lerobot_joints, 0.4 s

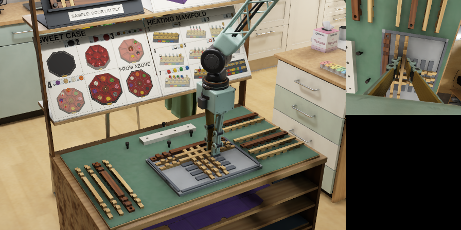R joints -36 39 106 0 35 -54, 636 440 51, 0 0 -100, -100 0 0, 18. Torso joints 87. Base. Camera -620 1306 950, 78 -43 -45, -49 -87 0
{"j1.pos": -36.0, "j2.pos": 39.1, "j3.pos": 106.2, "j4.pos": -0.3, "j5.pos": 34.8, "j6.pos": -53.9, "grip.pos": 10, "t1.pos": 86.7, "forward.pos": 0.0, "left.pos": 0.0, "turn_left.pos": 0.0}

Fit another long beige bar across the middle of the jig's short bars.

{"j1.pos": -38.1, "j2.pos": 37.6, "j3.pos": 103.1, "j4.pos": -0.1, "j5.pos": 39.4, "j6.pos": -43.9, "grip.pos": 10, "t1.pos": 86.6, "forward.pos": 0.0, "left.pos": -0.1, "turn_left.pos": 0.0}
